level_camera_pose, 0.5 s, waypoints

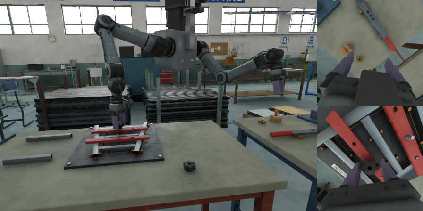R -219 347 937, 0 100 0, -33 0 -94, 58. L 677 200 1032, 13 97 -21, -68 -7 -73, 94. Base. Camera 409, -1 25 97, 100 2 0
R445587484500600500467500406058 L669550508513597479432493427094 B500500500

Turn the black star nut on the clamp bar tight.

R445587484500600500495500400018
